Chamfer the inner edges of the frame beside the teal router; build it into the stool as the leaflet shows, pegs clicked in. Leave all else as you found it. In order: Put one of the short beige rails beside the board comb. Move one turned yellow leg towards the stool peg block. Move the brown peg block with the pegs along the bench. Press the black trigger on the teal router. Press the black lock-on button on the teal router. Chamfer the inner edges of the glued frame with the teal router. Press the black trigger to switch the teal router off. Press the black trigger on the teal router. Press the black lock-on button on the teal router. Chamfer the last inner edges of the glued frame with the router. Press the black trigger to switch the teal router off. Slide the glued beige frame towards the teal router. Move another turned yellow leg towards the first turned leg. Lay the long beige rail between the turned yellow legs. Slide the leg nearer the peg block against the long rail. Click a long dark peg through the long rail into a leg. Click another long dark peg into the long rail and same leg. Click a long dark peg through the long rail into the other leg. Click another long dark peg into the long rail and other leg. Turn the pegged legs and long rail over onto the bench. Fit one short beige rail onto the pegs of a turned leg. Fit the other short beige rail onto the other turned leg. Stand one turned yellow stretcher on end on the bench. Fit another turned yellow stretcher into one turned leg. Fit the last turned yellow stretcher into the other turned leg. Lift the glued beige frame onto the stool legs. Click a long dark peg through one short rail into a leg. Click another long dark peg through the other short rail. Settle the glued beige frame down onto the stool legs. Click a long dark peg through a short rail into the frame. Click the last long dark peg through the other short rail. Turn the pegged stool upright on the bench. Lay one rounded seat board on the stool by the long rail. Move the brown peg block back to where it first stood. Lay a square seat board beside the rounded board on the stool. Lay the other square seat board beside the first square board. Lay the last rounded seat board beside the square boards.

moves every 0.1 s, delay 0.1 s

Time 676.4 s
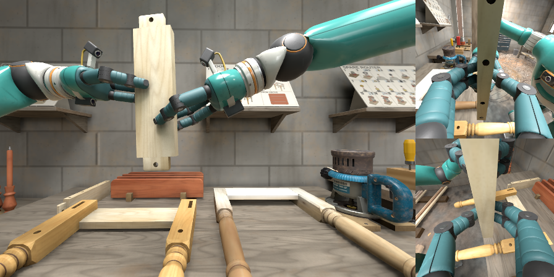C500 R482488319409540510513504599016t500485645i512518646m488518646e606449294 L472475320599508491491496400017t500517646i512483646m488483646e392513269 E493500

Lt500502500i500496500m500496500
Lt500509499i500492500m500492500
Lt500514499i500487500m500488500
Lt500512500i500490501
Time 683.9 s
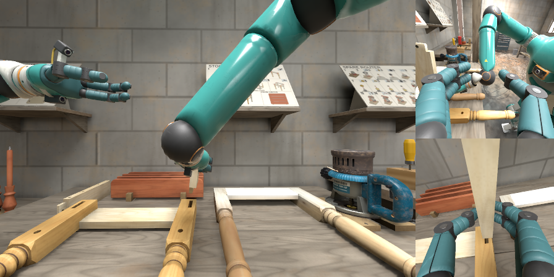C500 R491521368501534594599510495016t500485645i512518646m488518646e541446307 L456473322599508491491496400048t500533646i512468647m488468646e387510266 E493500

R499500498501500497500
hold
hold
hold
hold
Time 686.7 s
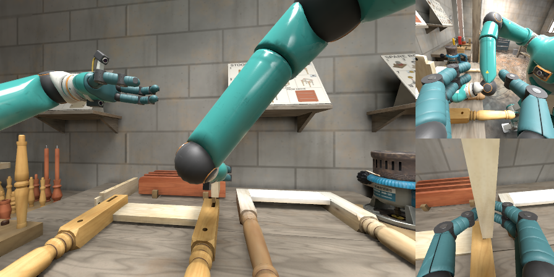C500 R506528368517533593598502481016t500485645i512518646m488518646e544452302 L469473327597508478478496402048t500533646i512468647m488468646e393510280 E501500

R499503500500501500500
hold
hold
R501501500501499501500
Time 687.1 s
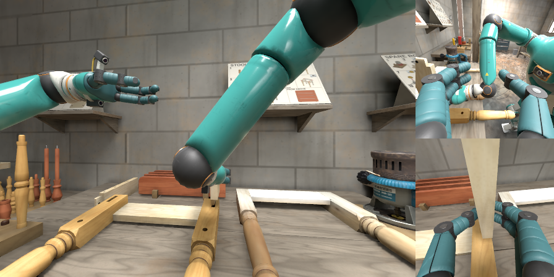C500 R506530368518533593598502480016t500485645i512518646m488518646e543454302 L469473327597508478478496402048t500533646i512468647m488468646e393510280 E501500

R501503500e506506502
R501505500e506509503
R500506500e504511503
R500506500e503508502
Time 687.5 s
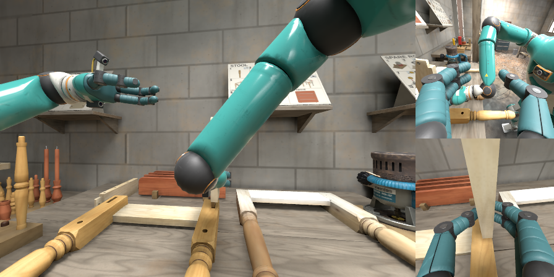C500 R506532368517533593598503481016t500485645i512518646m488518646e545457303 L469474327597508478478496402048t500533646i512468647m488468646e393510280 E501500

R500502500e501504501
R500501500
hold
hold
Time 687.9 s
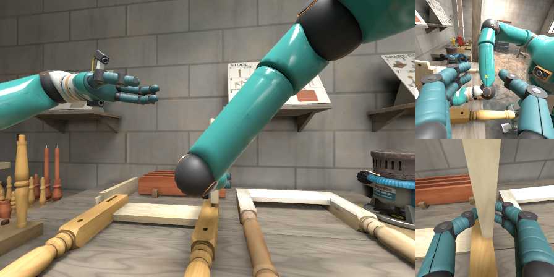C500 R506533368517532593598503481016t500485645i512518646m488518646e546458303 L469473327597508478478496402048t500533646i512468647m488468646e393510280 E501500

hold
R500502500
R500504500
R500506500
R500506501
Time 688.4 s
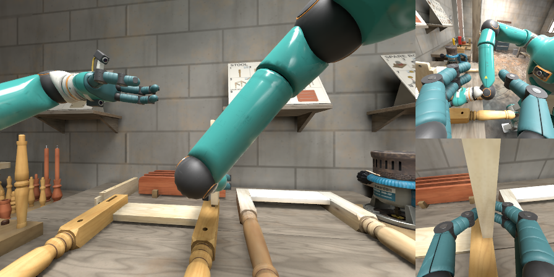C500 R506534368517533593598503481016t500485645i512518646m488518646e546459303 L469473327597508478478496402048t500533646i512468647m488468646e393510280 E501500

R500506501
R500506500
R500506500
R500504500t500526487i500475488m500476489
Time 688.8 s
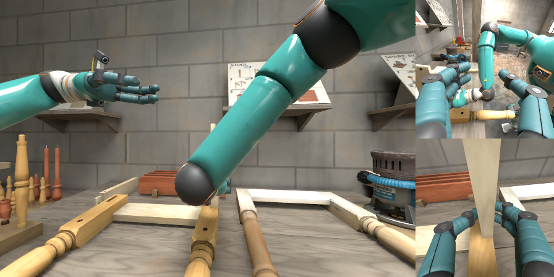C500 R506537368517533593598503481016t500485645i512518646m488518646e545461304 L469473327597508478478496402048t500533646i512468647m488468646e393510280 E501500

R499503500
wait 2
Rt500520491i500481492m500481493
R500502499t500507498i500493498m500493498
Rt500499500i500501500m500501500
Rt500498500i500502500m500502500
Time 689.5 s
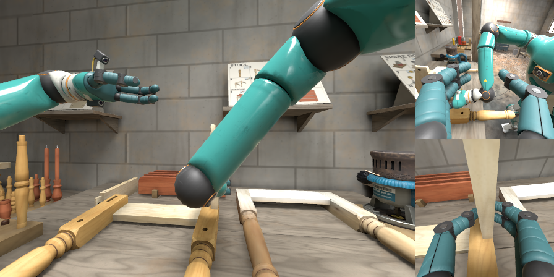C500 R506537369517532593598503481017t500485645i512518647m488518646e545462304 L469473327597508478478496402048t500533646i512468647m488468646e393510280 E501500

R499501500t500497500i500503500m500503500
Rt500496500i500504500m500504500
Rt500486500i500512500m500512500
Ri500510500
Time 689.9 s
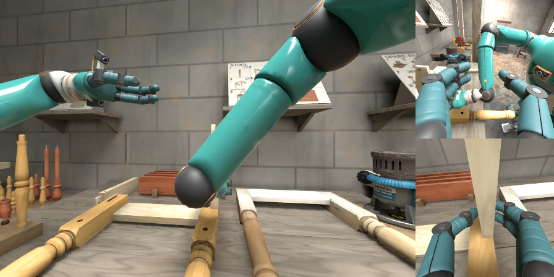C500 R506537369517533593598503481024t500481646i512521647m488522646e545462304 L469473327597508478478496402048t500533646i512468647m488468646e393510280 E501500

R500500500m500506500
hold
hold
hold
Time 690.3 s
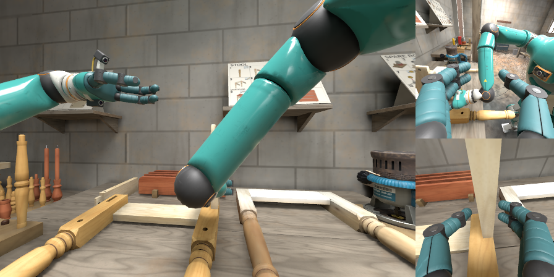C500 R506537369517532593598503481046t500468646i512531647m488531647e545462304 L469473327597508478478496402048t500533646i512468647m488468646e393510280 E501500

R500499500
hold
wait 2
R500500498
R499497491
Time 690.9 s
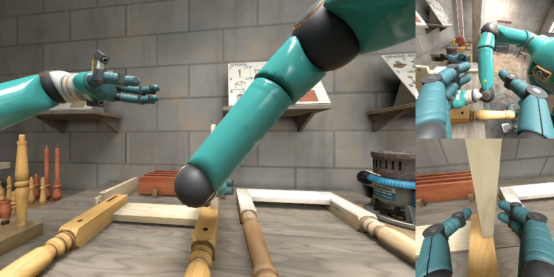C500 R506537368517533593598503481046t500468646i512531647m488531647e545462304 L469473327597508478478496402048t500533646i512468647m488468646e393510280 E501500

R497494484
R496493479
R496492478
R496493480
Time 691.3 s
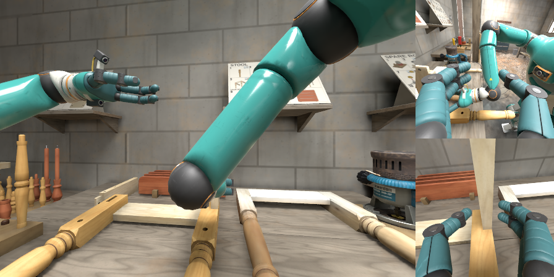C500 R505535361517533593598503481046t500468646i512531647m488531647e544460303 L469473327597508478478496402048t500533646i512468647m488468646e393510280 E501500

R497495485
R499497493
R500499498
hold
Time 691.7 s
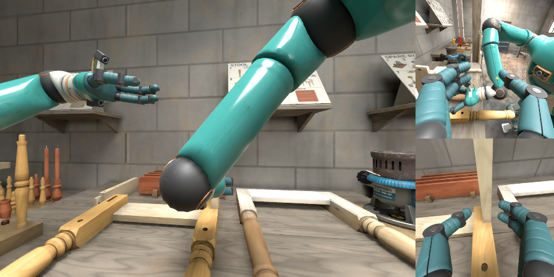C500 R504533356517533593598503481046t500468646i512531647m488531647e543457303 L469473327597508478478496402048t500533646i512468647m488468646e393510280 E501500

hold
R503501493497500503500 L500505502503500506500t500499500i500501500
R506501486492500505500 L499510505506500512500m500501500e494482505
R509500479489499507500 L496514507509500518500
R510499473487499510500 L493517508510500522500
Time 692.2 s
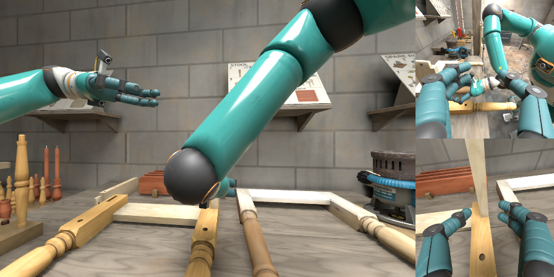C500 R505533351515540590598506481046t500468646i512531647m488531647e547455303 L468477328595522479478499402047t500532646i512469647m488468646e392506281 E501500

R510496471487500512500 L488519510510499524500
R510493471488499512500 L483519511509498524500
R510490473489499513500 L478518511509498524500
R511486477491500515500 L474517512508498525500
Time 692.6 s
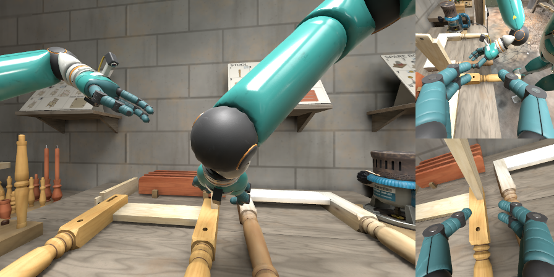C500 R509531338504558581596520480046t500468646i512531647m488531647e560449302 L462486333582556486479506402046t500532646i512469647m488469646e389495284 E501500

R514484486495502516500 L469516512507497525500
R516484495499504516500 L465514511507496525500
R517486506502506515500 L462512510506496525500e488470492
R518488515505507513500 L460510509505496525500e487465490
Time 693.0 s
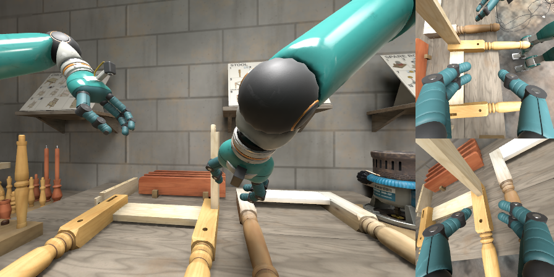C500 R515524333493562578587542475046t500468646i512531647m488531647e578444299 L447493338555584497481509402046t500532646i512469647m488469646e386485284 E501500

R516492517505506509500 L465507507504496520500e490472491
R513496515504505506500 L472505505503496515500
R507498509503503503500 L485502502502498508500
hold
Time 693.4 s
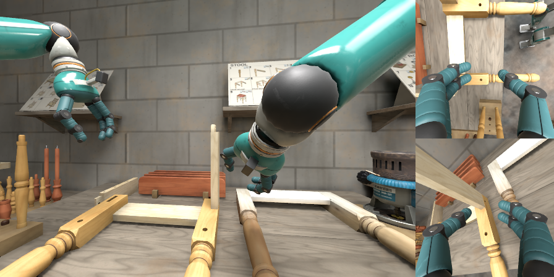C500 R522520340492555583579554471046t500468646i512531647m488531647e588446296 L432496341530595504484509402046t500532646i512469647m488469646e382473280 E501500

hold
hold
L500500500 B500501499
B499505496
B498510492
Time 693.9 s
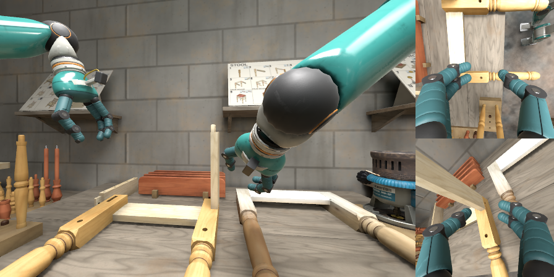C500 R522520340493555583579554471046t500468646i512531647m488531647e588446296 L432496341530595504484510402046t500532646i512469647m488469646e382473280 E501500

B497515487
B497520483
B496525480
B495529477
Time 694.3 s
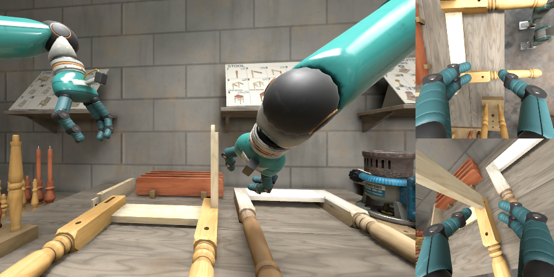C500 R522520340492555583579554471046t500468646i512531647m488531647e589446297 L432496341530595504484510402046t500532646i512469647m488469646e382473279 E501500

B495532474
B495534472
B494535471
R500500500 B494535470
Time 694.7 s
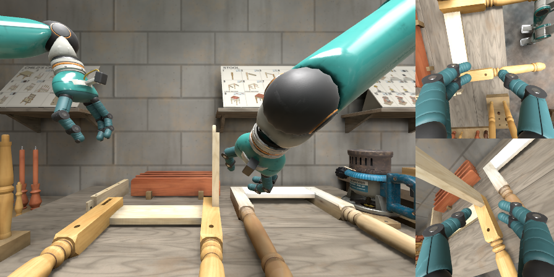C500 R522520340493555583579554471046t500468646i512531647m488531647e589446298 L432496341530595504484510402046t500532646i512469647m488469646e383473279 E501500

B494535471
B495534472
B495533473
B495530475
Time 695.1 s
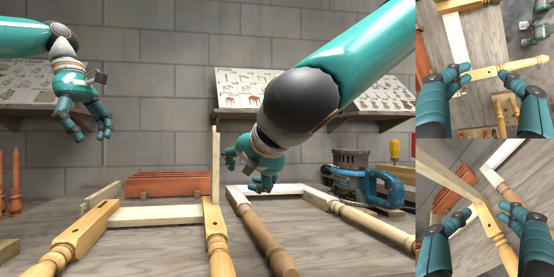C500 R522520340493555583579554471046t500468646i512531647m488531647e589446298 L432496341530595504484510402046t500532646i512469647m488469646e383473279 E501500

B495527478
L501500500 B496523481
B497518485
B498514488
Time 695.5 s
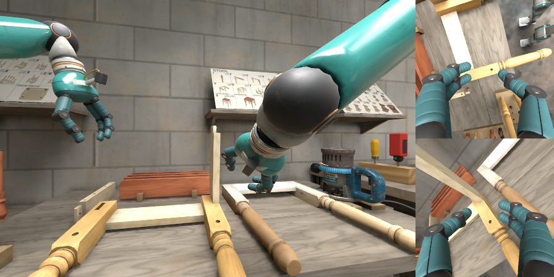C500 R522520340493555583579554471046t500468646i512531647m488531647e589446297 L432497341530595504484510402046t500532646i512469647m488469646e383473279 E501500

B499509493
B499504497
B499503498
B499506494
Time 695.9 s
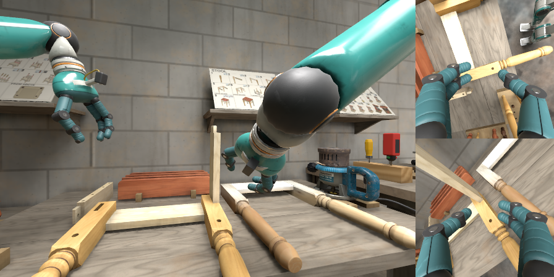C500 R522520340493555583579554471046t500468646i512531647m488531647e588446296 L432497341530595504484510402046t500532646i512469647m488469646e382473280 E501500

B498512489
B496518485
B495524482
B495527479
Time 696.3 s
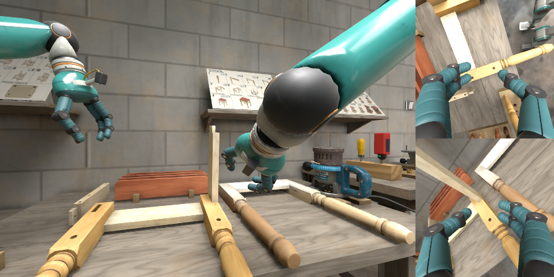C500 R522520340492555583579554471046t500468646i512531647m488531647e589446297 L432497341530595504484509402046t500532646i512469647m488469646e382473279 E501500

B495530475
B494533473
B494535472
B494536471
